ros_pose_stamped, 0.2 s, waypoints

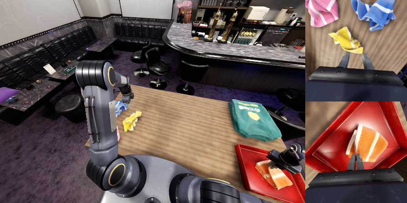R 325 -663 82, -7 -12 -99, -60 -79 14, 4. L 491 319 193, 0 0 -100, 98 19 0, 40. Base. Camera 47 17 819, 63 16 -76, 25 -97 0
right_pose: {position: {x: 0.3254, y: -0.6631, z: 0.0822}, orientation: {x: 0.945, y: -0.318, z: -0.012, w: 0.070}}
right_gripper: {position: 0.0037}
left_pose: {position: {x: 0.4912, y: 0.3186, z: 0.1930}, orientation: {x: -0.637, y: -0.771, z: 0.002, w: 0.000}}
left_gripper: {position: 0.0399}
base: {forward: 0.0000, left: 0.0000, turn_left: 0.000}

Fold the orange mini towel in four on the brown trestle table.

right_pose: {position: {x: 0.3251, y: -0.6634, z: 0.0876}, orientation: {x: 0.945, y: -0.319, z: -0.013, w: 0.070}}
right_gripper: {position: 0.0062}
left_pose: {position: {x: 0.4912, y: 0.3191, z: 0.1929}, orientation: {x: -0.637, y: -0.771, z: 0.003, w: 0.000}}
base: {forward: -0.0004, left: 0.0009, turn_left: 0.000}
